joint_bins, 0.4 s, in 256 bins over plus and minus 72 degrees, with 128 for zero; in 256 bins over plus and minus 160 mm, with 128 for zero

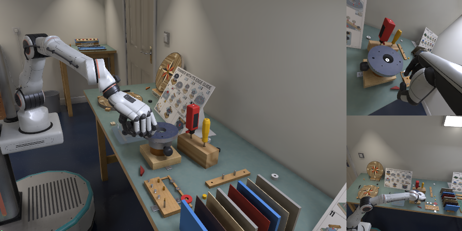R joints 66 29 72 9 50 -47, 430 -655 957, 5 -5 -100, 72 -69 8, 13, tips 24 43 155, 25 91 157, 9 62 105, -14 57 94, -30 55 84. Torso joints 360. Base. Camera 141 -1448 1434, 44 80 -41, 89 -46 4

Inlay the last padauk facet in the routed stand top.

130 136 130 138 119 120 23 128 128 128 128 128 128 128 128 128 128 128 128 128 128 128 128 128 128 128
